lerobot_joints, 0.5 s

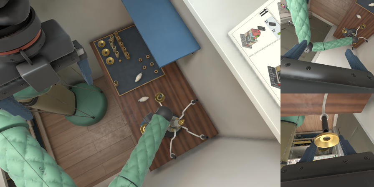R joints 97 53 -122 105 95 -91 -164, 657 -393 278, -41 -27 -87, 55 -84 1, 64. L joints 124 2 -71 91 126 -89 43, 464 -316 933, -6 -28 -96, 83 51 -20, 110. Torso joints 920. Base. Camera 601 -400 1215, 5 24 -97, 99 -11 2
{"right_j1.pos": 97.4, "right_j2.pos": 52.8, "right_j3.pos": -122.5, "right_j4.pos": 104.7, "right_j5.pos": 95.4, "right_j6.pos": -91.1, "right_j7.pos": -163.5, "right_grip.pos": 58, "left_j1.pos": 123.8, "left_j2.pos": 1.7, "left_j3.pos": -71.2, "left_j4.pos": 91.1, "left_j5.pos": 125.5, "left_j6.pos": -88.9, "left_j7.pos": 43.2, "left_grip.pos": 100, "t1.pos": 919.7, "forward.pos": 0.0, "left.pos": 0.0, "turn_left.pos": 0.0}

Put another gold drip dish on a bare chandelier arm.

{"right_j1.pos": 96.8, "right_j2.pos": 51.8, "right_j3.pos": -124.3, "right_j4.pos": 103.7, "right_j5.pos": 95.1, "right_j6.pos": -88.9, "right_j7.pos": -163.7, "right_grip.pos": 54, "left_j1.pos": 124.0, "left_j2.pos": 1.6, "left_j3.pos": -71.1, "left_j4.pos": 90.7, "left_j5.pos": 125.7, "left_j6.pos": -89.1, "left_j7.pos": 43.0, "left_grip.pos": 100, "t1.pos": 915.9, "forward.pos": 0.0, "left.pos": -0.1, "turn_left.pos": 0.0}
